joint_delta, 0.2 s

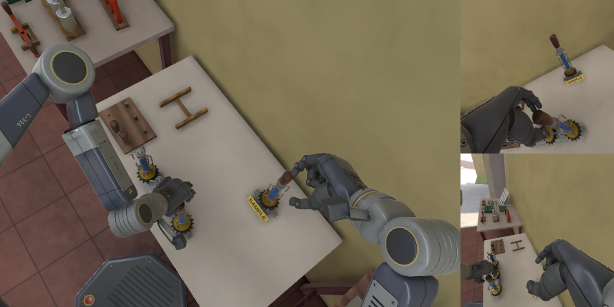R joints 58 79 -50 91 100 -91 12, 476 -212 1391, -21 37 -90, 87 49 0, 24, tips 15 20 124, 15 74 125, 7 43 74, -10 40 66, -22 39 60. L joints 5 81 -125 107 32 -77 123, 378 -7 1060, 0 0 -100, -100 4 0, 37, tips 15 -21 124, 24 -73 125, 6 -73 125, -10 -40 66, -21 -39 60. Torso joints 827. Base. Camera 232 -172 1946, 37 15 -92, 59 -80 10

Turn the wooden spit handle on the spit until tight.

R500500500500500500500501t500500500i500499500m500500500r500500500l500500499 L500500500500499501500491t500495499i500504500m500503500l501500500 B500500500
